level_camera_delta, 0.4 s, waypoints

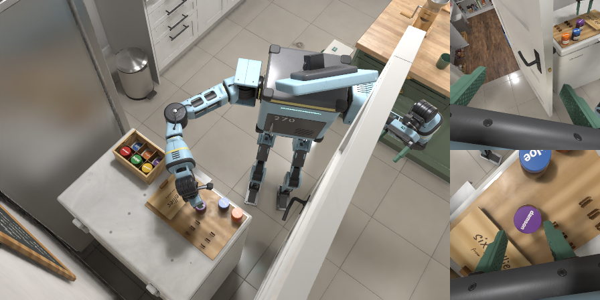R -85 1608 622, 19 98 8, 42 0 -91, 54. L 658 1305 718, -66 50 -56, -41 39 82, 110. Base. Camera 2589, 2 88 48, 100 -2 0

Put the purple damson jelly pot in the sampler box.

R505526495499495501500 L500500500 B500500500
